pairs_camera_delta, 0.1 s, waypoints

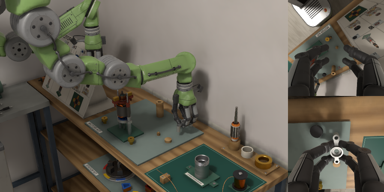R 161 102 1663, 5 88 46, 59 35 -73, 6, tips 19 -10 146, 18 13 146, -18 13 146, -18 -10 146. L -195 -115 1729, 5 89 46, -1 -46 89, 33, tips 18 25 146, 18 -24 146, -18 -25 147, -18 24 147. Base. Camera 927, -5 -89 -46

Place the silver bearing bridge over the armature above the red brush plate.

R: position x=-9 y=-47 z=-23 rotation rx=-0.1 ry=-0.4 rz=-0.2 grip=-6 thumb thumb_x=+0 thumb_y=+13 thumb_z=-6 index index_x=+0 index_y=-18 index_z=-9 middle middle_x=+0 middle_y=-19 middle_z=-9 ring ring_x=+0 ring_y=+19 ring_z=-10 | L: position x=-1 y=+0 z=+0 rotation rx=+0.0 ry=-0.1 rz=+0.2 thumb thumb_x=+0 thumb_y=+1 thumb_z=+0 index index_x=+0 index_y=-1 index_z=+0 middle middle_x=+0 middle_y=+1 middle_z=+0 ring ring_x=+0 ring_y=-1 ring_z=+0 | base forward=+0 left=+0 turn_left=+0.0
